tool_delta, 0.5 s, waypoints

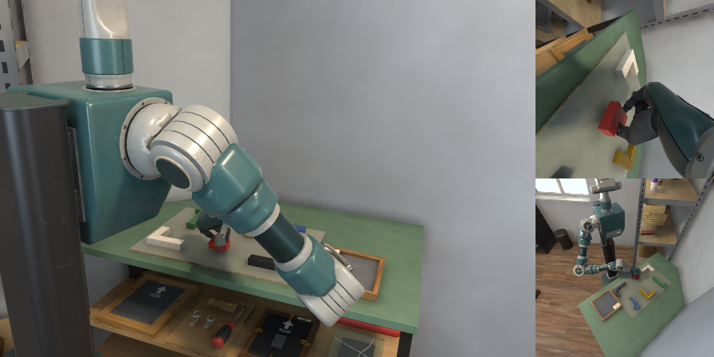R -113 533 1046, 21 81 56, -94 1 34, 9, tips 15 30 124, 16 65 125, 6 44 66, -9 40 58, -21 40 53. Base. Camera 1428, 1 33 94, 100 -3 0

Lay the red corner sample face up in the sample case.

R479460478530501539491t502516495i502483494m500501497r499502498l500502498 B500500500
